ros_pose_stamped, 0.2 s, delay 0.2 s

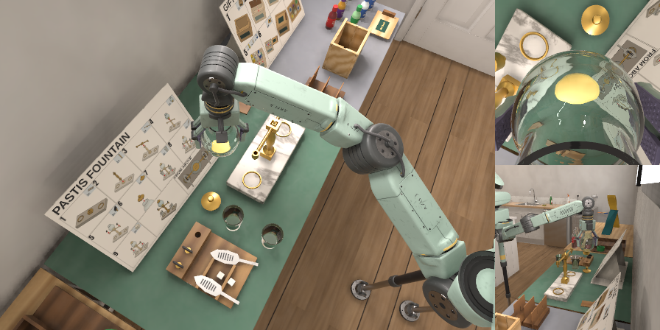R 846 -158 233, 1 0 -100, 90 43 1, 97. Base. Camera 668 232 961, 11 -42 -90, -94 -34 4
pose: {position: {x: 0.8456, y: -0.1575, z: 0.2333}, orientation: {x: 0.534, y: 0.845, z: 0.003, w: 0.005}}
gripper: {position: 0.0970}
base: {forward: 0.0000, left: 0.0000, turn_left: 0.000}

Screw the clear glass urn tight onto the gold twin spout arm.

pose: {position: {x: 0.7829, y: -0.2028, z: 0.2789}, orientation: {x: 0.520, y: 0.854, z: 0.016, w: 0.003}}
gripper: {position: 0.0876}
base: {forward: -0.0001, left: 0.0001, turn_left: 0.000}
